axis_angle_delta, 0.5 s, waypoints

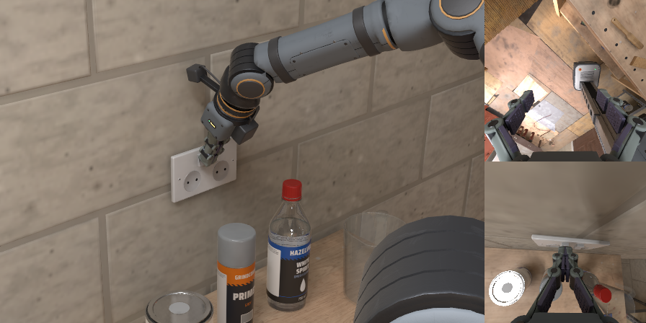R 552 -672 303, 31 -49 -81, -68 -71 18, 0. L 397 341 454, 0 0 -100, 0 -100 0, 106. Camera 464 576 850, 2 -91 -41, -100 -3 2

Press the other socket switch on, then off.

right position: -1.5 2.2 1.3; rotation: -0.46 -0.82 0.33 0.6; gripper: 3.8
left position: 0.4 -0.4 0.0; rotation: 0.72 0.69 -0.04 0.2
